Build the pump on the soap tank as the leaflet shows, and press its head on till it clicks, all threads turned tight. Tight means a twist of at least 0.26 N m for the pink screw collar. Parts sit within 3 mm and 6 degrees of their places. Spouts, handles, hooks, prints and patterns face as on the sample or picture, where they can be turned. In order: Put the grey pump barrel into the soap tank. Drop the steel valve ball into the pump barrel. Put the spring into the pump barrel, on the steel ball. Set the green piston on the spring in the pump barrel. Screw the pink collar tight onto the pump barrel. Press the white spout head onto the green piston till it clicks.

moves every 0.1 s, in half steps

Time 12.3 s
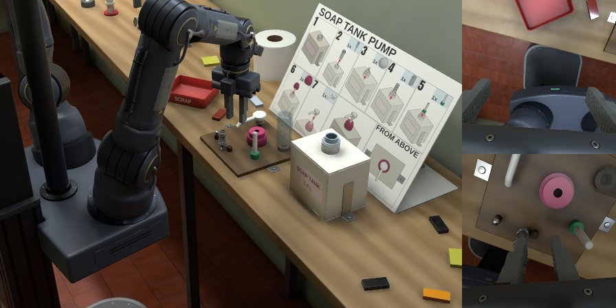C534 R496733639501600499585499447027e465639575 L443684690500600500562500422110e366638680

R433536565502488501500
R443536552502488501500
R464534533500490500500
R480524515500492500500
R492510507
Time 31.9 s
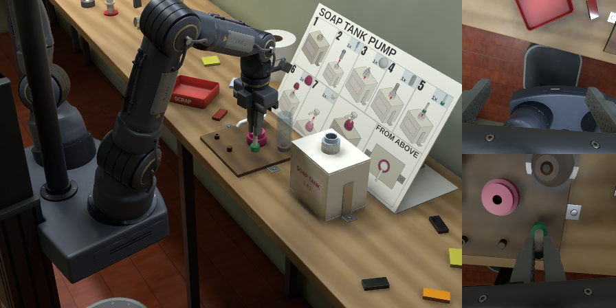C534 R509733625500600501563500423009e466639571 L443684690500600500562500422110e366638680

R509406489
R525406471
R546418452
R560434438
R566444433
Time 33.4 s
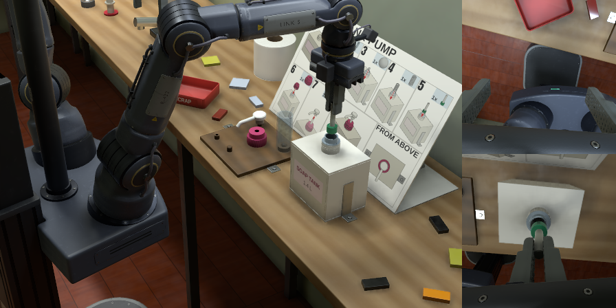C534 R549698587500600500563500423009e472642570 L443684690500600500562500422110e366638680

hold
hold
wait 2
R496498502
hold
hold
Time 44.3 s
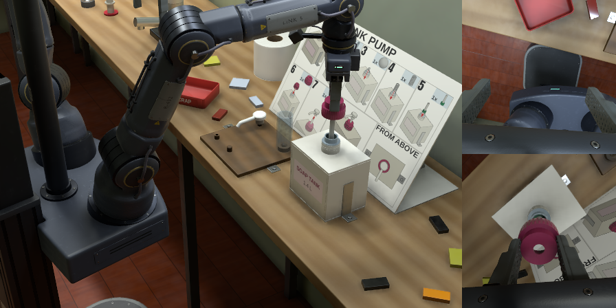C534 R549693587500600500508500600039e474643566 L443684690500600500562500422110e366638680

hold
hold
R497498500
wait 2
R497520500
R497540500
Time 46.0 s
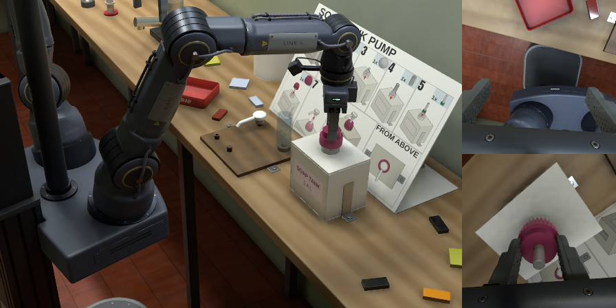C534 R549713587500600500509500600039e475644565 L443684690500600500562500422110e366638680

R497510500501540498500
R499508502500576500500
R499508502500598500500
R497508500500610500500
R497508500500614500500
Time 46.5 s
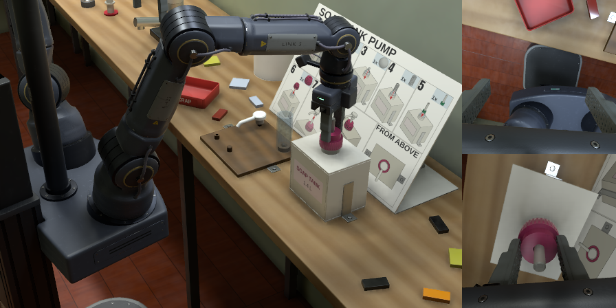C534 R549713587500600500569500572039e474643566 L443684690500600500562500422110e366638680

R497508500500614500500
R497508500500614500500
R497508500500612500500
R497508500500612500500e499498517
R497508500500614500500
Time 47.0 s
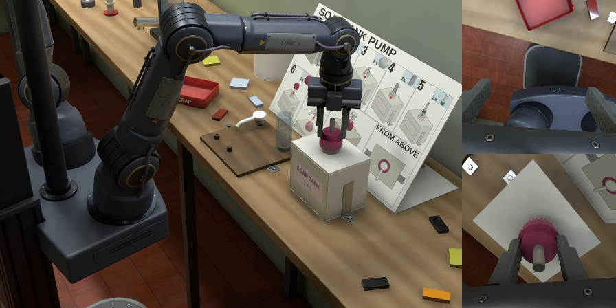C534 R549713587500600500597500476039e474643569 L443684690500600500562500422110e366638680

R497508500500614500500
R497508500500614500500
R497508500500612500500
R497506500500614500500
R499506502500614500500
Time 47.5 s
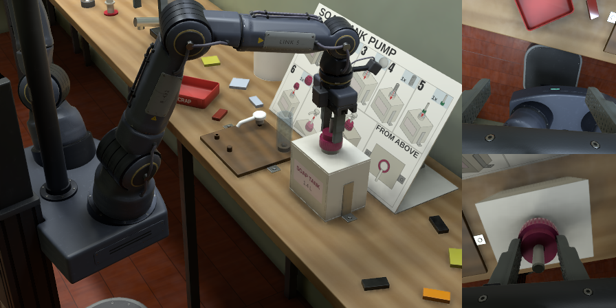C534 R549713587500600500528500404039e473642572 L443684690500600500562500422110e366638680

R497506500500614500500
R497506500500614500500
R497506500500612500500
R499506502500614500500
R499506502500616500500
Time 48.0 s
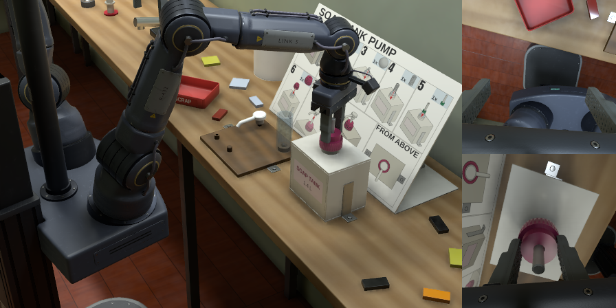C534 R549714587500600500430500428039e473642575 L443684690500600500562500422110e366638680

R499504502500612500500
R499504502500612500500e499498524
R497504500500614500500
R499504502500612500500
R499504502500612500500
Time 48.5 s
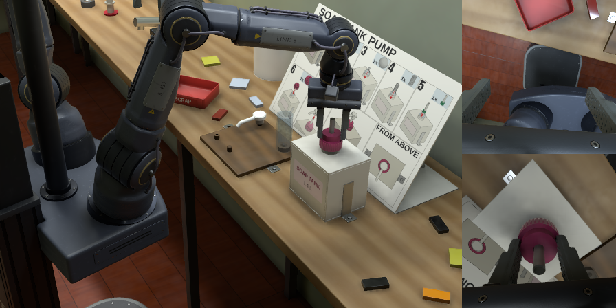C534 R549714587500600500403500524039e472641580 L443684690500600500562500422110e366638680

R499504502500610500500
R499504502500598500500
R499502502500580500500
R499502502500548500500
hold
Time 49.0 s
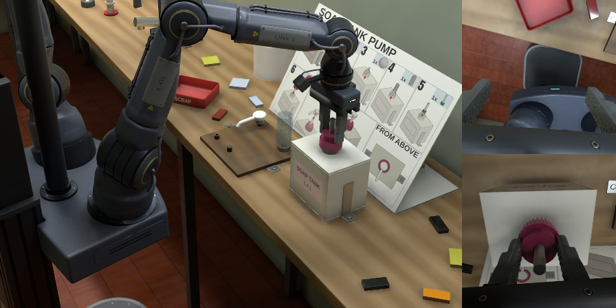C534 R549714587500600500448500585039e472642585 L443684690500600500562500422110e366638680

hold
hold
R498498499
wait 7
R498498499500500500511
hold
hold
hold
hold
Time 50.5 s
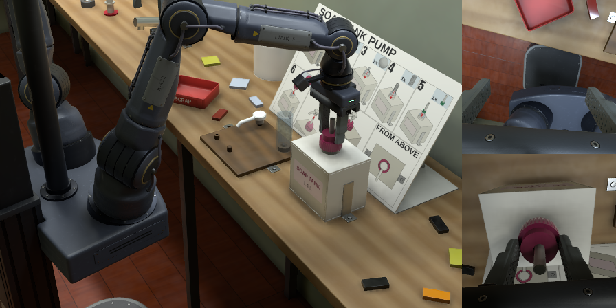C534 R549714587500600500448500586050e472641585 L443684690500600500562500422110e366638680

hold
R496500499500492500500
R496500502500456500500
R498502503500420500500
R499500502500400500500
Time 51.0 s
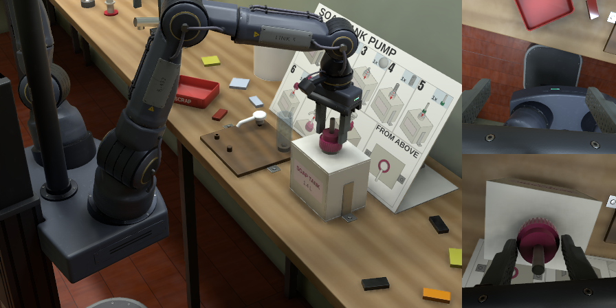C534 R549714588500600500424500565050e472641583 L443684690500600500562500422110e366638680

R498498499500394500500
R498500499500388500500
R498500499500388500500
R497498498500388500500
R497498498500388500500
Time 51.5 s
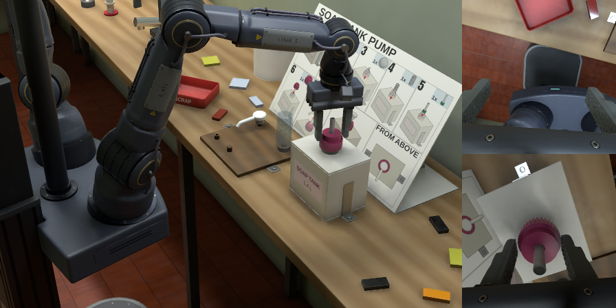C534 R549714588500600499405500470050e473642577 L443684690500600500562500422110e366638680

R498498499502388501500
R497498500502390501500
R497498500500388500500
R497498500500388500500
R498498499500390500500
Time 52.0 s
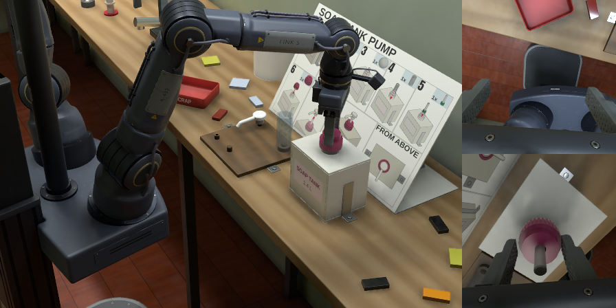C534 R549714588500600500479500402050e473642573 L443684690500600500562500422110e366638680

R498498499500388500500
R497498500500388500500
R496498499500388500500
R496498499500388500500
R498498499500388500500
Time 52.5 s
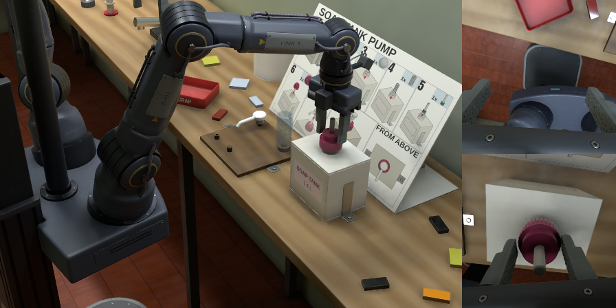C534 R549714588500600500574500433050e474642570 L443684690500600500562500422110e366638680

R498500499500388500500
R497498500500388500500
R497498500500386500500
R498498499500388500500
R498498499500386500500
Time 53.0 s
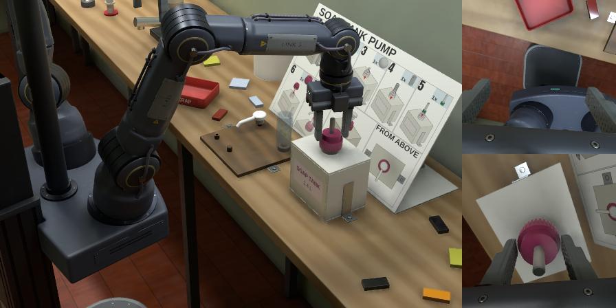C534 R549714587500600500598500520050e474643567 L443684690500600500562500422110e366638680

R497498500500390500500
R497498500500388500500
R497498500500392500500
R497498500502406501500
R498498499502426501500
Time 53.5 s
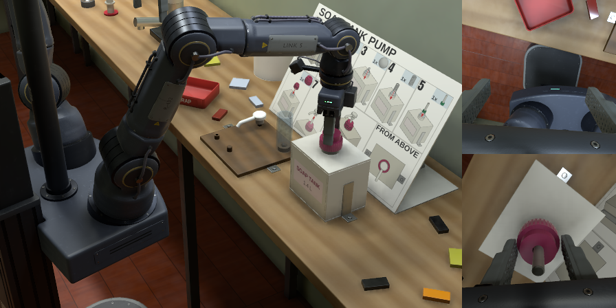C534 R549714588500600500527500596050e475644565 L443684690500600500562500422110e366638680

R498498499500456500500
hold
hold
R497498500501500498484
hold
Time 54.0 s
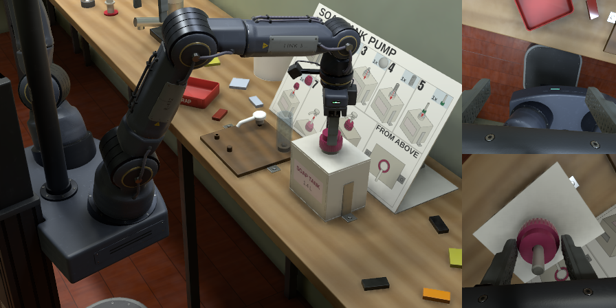C534 R549714588500600500508500600050e475644565 L443684690500600500562500422110e366638680

hold
hold
hold
hold
R499498502500506500500
R499498502500530500500
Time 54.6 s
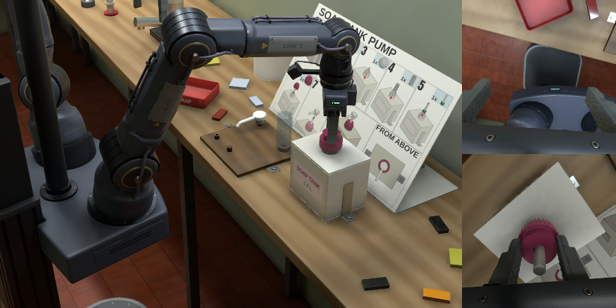C534 R549714587500600500509500600039e475644565 L443684690500600500562500422110e366638680

R499500502500558500500
R499500502500586500500
R499500502500602500500
R499500502500610500500e498496516
R499500502500612500500
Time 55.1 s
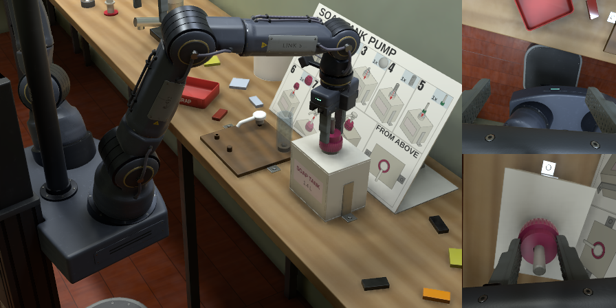C534 R549714587500600500576500565039e475643567 L443684690500600500562500422110e366638680

R499500502500614500500
R499500502500610500500
R499500502500612500500
R497500500500610500500
R497500500500612500500
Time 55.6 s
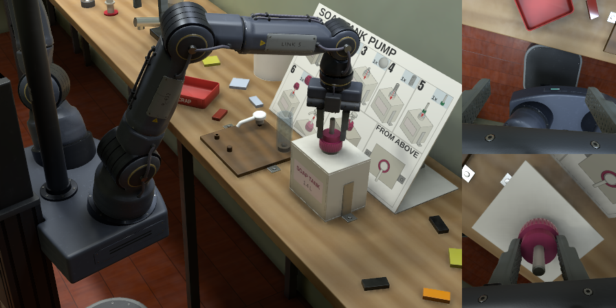C534 R549714587500600500595500468039e474643569 L443684690500600500562500422110e366638680

R497500500500612500500
R497500500500610500500
R497500500500612500500
R497500500500608500500
R497500500500608500500
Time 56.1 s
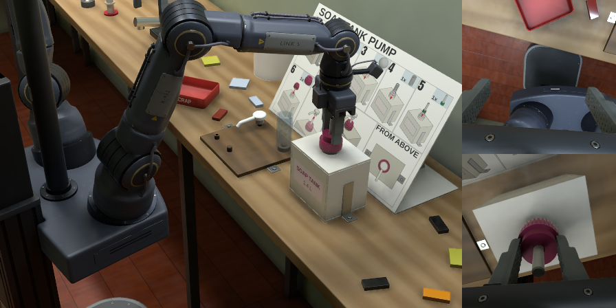C534 R549714587500600500520500402039e473642571 L443684690500600500562500422110e366638680

R497500500500610500500
R497500500500610500500
R499500502500610500500
R499500502500610500500
R499500502500610500500e500500523
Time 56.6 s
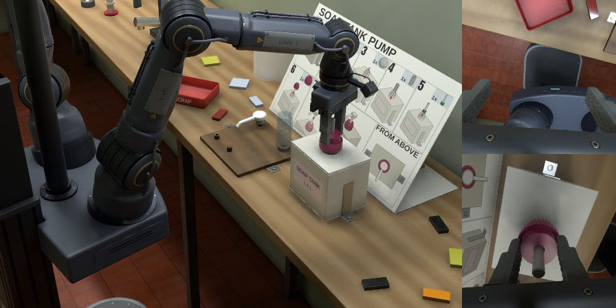C534 R549715587500600500427500432039e473642574 L443684690500600500562500422110e366638680

R499500502500610500500
R499500502500610500500
R499500502500610500500
R499500502500610500500
R499500502500602500500
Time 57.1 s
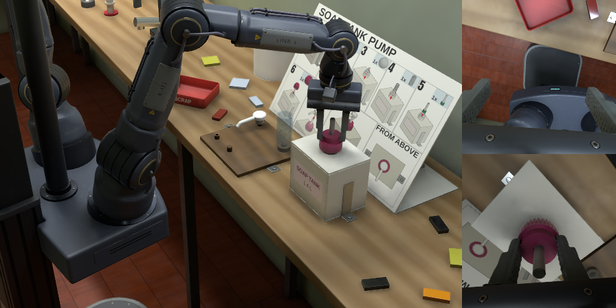C534 R549715587500600500404500528039e472641580 L443684690500600500562500422110e366638680

R499500502500582500500
R499500502500558500500
R499500502500530500500
hold
hold
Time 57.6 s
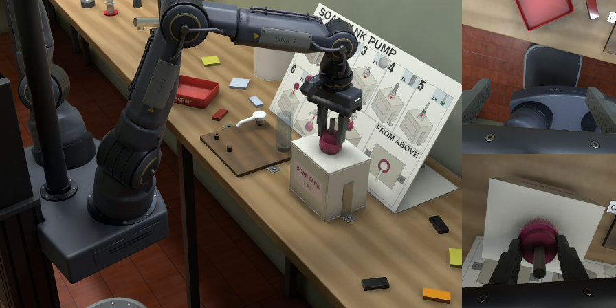C534 R549715587500600500426500567039e472641582 L443684690500600500562500422110e366638680

R499500502500536500500
R499500502500570500500
R499500502500580500500
R496500499500574500500
R493500499500548500500
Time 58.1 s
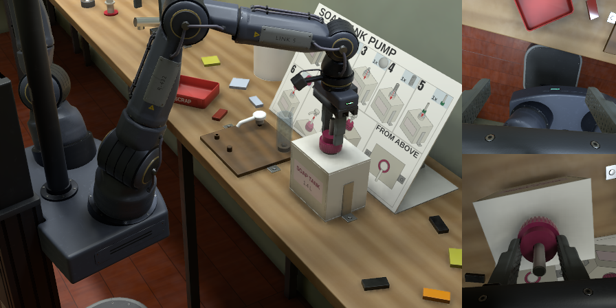C534 R550715587500600500466500594040e472642586 L443684690500600500562500422110e366638680

hold
hold
R497498500500500500500
hold
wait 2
R497498500500500500515
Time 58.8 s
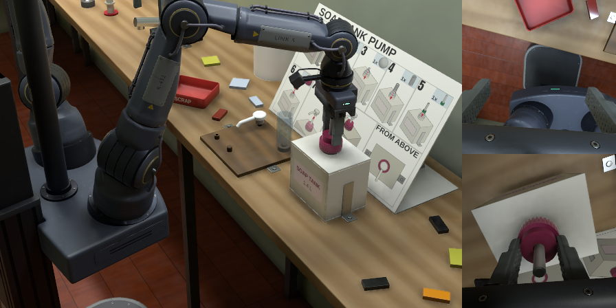C534 R549715587500600500472500596039e472642587 L443684690500600500562500422110e366638680

hold
hold
hold
hold
R497480498500492500500
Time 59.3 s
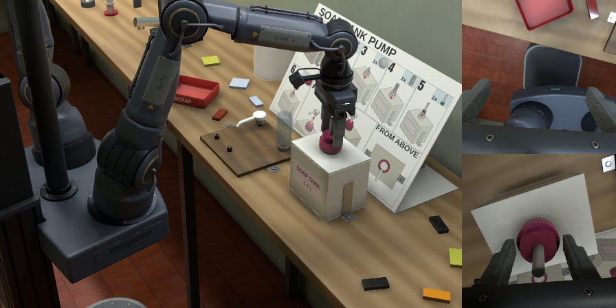C534 R549715588500600500471500596054e472642587 L443684690500600500562500422110e366638680

R496458499500476500500
R496438502500458500500
R496428502500444500500
R492444514500440500500
R484470530500440500500
